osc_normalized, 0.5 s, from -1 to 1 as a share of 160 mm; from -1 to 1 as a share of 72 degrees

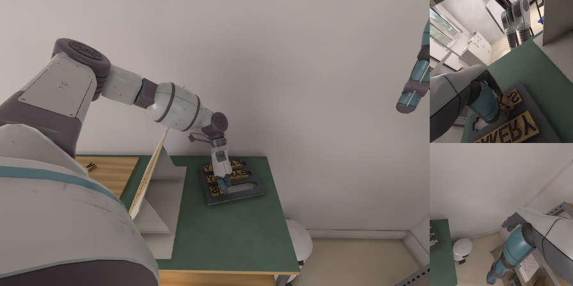R 597 76 1374, 0 0 -100, 100 0 0, 119, tips 21 -14 152, 30 130 154, 6 130 155. L 533 444 872, 10 -8 -99, 47 88 -3, 20, tips 22 -31 153, 22 -86 154, 8 -56 79. Base. Camera 153 65 1493, 53 60 -60, 75 -66 0

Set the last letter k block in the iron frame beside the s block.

[0.000, 0.000, 0.000, 0.000, 0.000, 0.000, -1.00, 0.000, 0.000, 0.000, 0.000, 0.000, 0.000, 0.000, 0.000, 0.000, -0.020, 0.024, -0.051, 0.005, -0.004, 0.007, 0.91, -0.003, 0.072, 0.023, -0.009, -0.069, 0.022, 0.000, 0.000, 0.000, 0.000, 0.000, 0.000]
